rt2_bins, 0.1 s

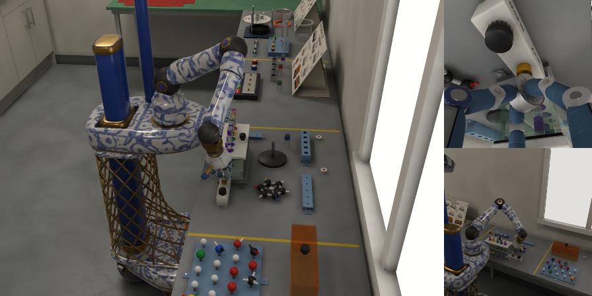R 316 -254 94, 16 36 -92, -58 79 21, 17, tips 0 -10 141, 15 8 146, -19 9 148. Base. Camera 509 -1700 1173, -11 83 -55, 99 13 -1

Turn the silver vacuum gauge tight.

0 127 128 128 133 141 93 252 128 127 129 128 128 128 129 129 127 128 128 128
